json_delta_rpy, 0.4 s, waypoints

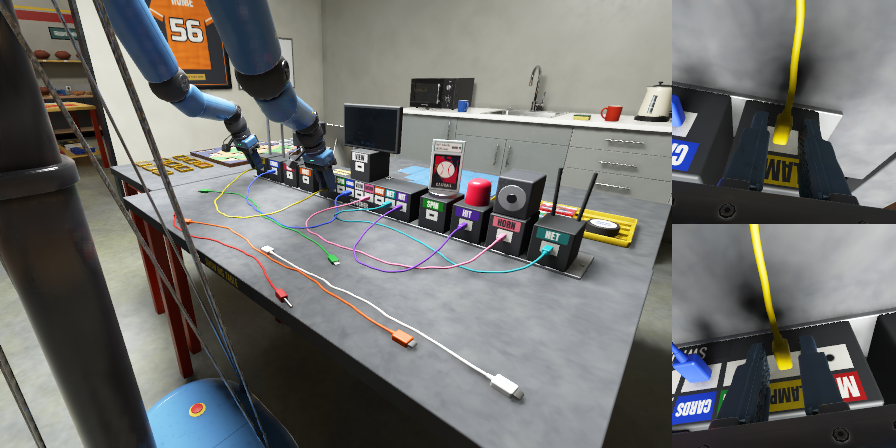R 589 80 60, 38 -1 -93, 0 100 -1, 27. L 588 482 61, 39 0 -92, 0 100 0, 27. Base. Camera -150 -691 377, 65 65 -39, 70 -71 -1

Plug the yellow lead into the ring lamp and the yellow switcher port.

{"right": {"position": {"x": -1.4, "y": -1.4, "z": 10.0}, "rotation": {"roll": 0.0, "pitch": -0.3, "yaw": -0.1}}, "left": {"position": {"x": -1.4, "y": -1.4, "z": 10.0}, "rotation": {"roll": -0.2, "pitch": -0.7, "yaw": 0.0}}, "base": {"forward": 0.4, "left": 0.1, "turn_left": 0.0}}
